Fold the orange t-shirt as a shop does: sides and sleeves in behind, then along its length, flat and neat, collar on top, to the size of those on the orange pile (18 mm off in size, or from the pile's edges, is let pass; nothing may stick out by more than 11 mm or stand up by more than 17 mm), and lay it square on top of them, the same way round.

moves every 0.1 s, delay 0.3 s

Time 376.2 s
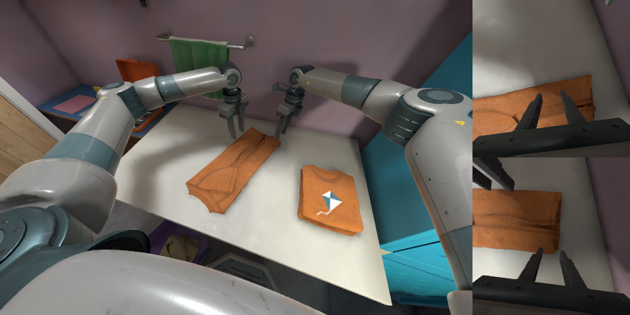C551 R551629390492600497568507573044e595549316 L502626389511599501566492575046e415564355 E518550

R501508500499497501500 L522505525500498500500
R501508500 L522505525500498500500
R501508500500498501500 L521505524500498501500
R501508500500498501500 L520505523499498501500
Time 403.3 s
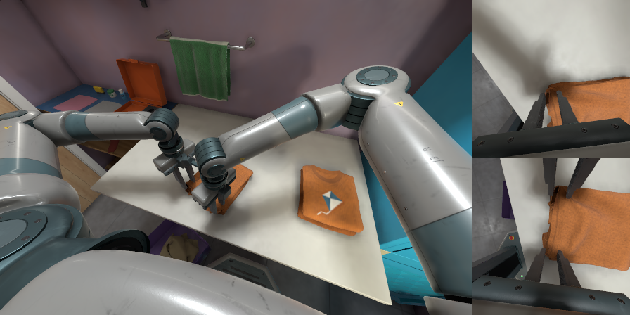C550 R483634304495600499562504578030e566542322 L453635327504599491562505578030e367567324 E518550

R493497490495500504500 L493497490495500504500
R495495492496500503500 L495495491496500504500
R496493493497500503500 L496493493497500503500
L498493495
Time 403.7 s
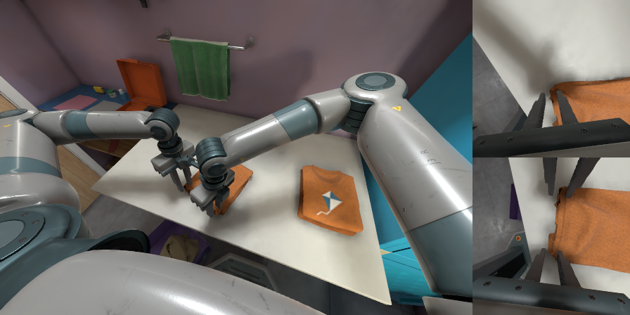C550 R480634301490599493562511578030e567545322 L450634324500599485562512578030e367566325 E518550

R499496497499500501500 L499495497499500501500
hold
hold
hold
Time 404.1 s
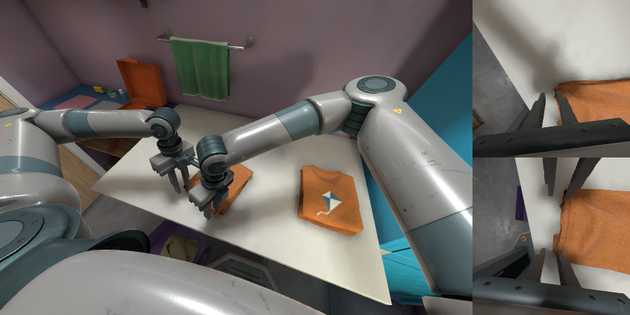C550 R478633299487599489561516577030e568547322 L449633322496598482561517577030e367566326 E518550

R501497499 L501497499
R501490499e501491500 L501490499e500491500
R501481499e501482500 L501482499e500482500
R501475499e500475500 L501475499e500474500
R501476498e500476500 L500475499e499476499
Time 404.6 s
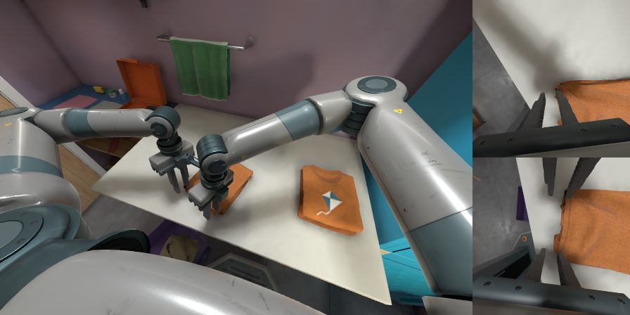C550 R478632299487599489561517577030e568547322 L449632322496598481561517577030e367566326 E518550

R500482498 L500481499e498482499
hold
hold
hold
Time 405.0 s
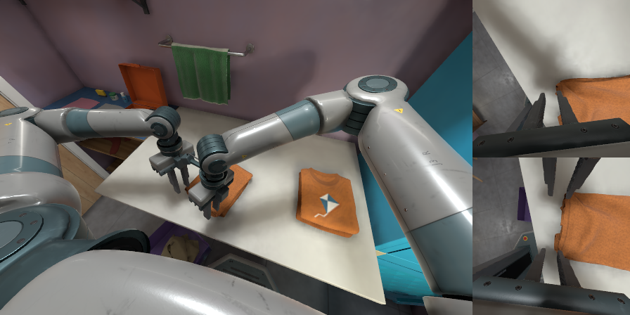C550 R478632299487599489561517577030e568546322 L449633322496598481561517577030e367566326 E518550

hold
R501499499
L501499499
R501499501 L501499500 B498500498
R501499502500499500500 L500499501500499500500 B496501497
